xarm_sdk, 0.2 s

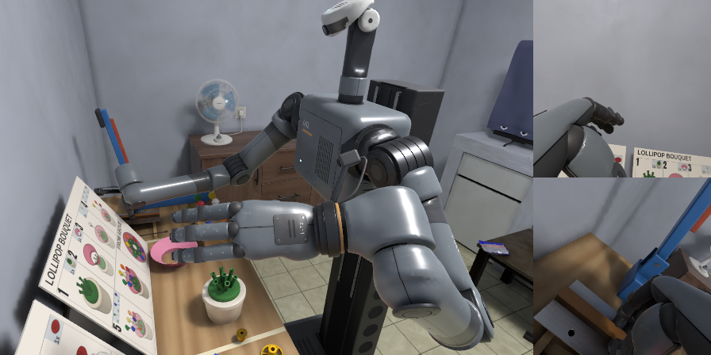R 630 -344 821, 1 -2 -100, 3 -100 2, 13, tips 17 32 123, 25 62 125, 6 62 125, -13 40 62. L 442 318 1174, 44 -73 -52, -89 -30 -33, 96, tips 17 13 122, 29 -106 123, 6 -107 125, -18 -107 121. Base. Camera 506 667 1415, -31 -85 -42, -95 32 5
right.set_servo_cartesian([630.3, -343.8, 820.6, 178.8, -0.3, 1.6])
right.set_gripper_position(118)
right.move_thumb(16.9, 32.1, 123.3)
right.move_index(24.9, 62.1, 124.6)
right.move_middle(5.6, 61.7, 124.8)
right.move_ring(-13.2, 40.4, 61.5)
left.set_servo_cartesian([442.3, 317.6, 1174.5, -147.4, -51.7, -97.9])
left.set_gripper_position(850)
left.move_thumb(16.8, 12.6, 122.0)
left.move_index(29.1, -106.0, 123.5)
left.move_middle(5.6, -106.9, 124.6)
left.move_ring(-18.0, -107.0, 121.0)
base.move(0.0, 0.0, 0.0)

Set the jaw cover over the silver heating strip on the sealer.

right.set_servo_cartesian([630.4, -343.8, 833.4, 178.7, -0.3, 1.5])
right.set_gripper_position(0)
right.move_thumb(17.9, 43.2, 120.4)
right.move_index(24.8, 56.2, 122.8)
right.move_middle(5.6, 55.9, 122.8)
right.move_ring(-13.2, 40.4, 59.0)
left.set_servo_cartesian([442.1, 317.6, 1174.6, -147.3, -51.7, -97.9])
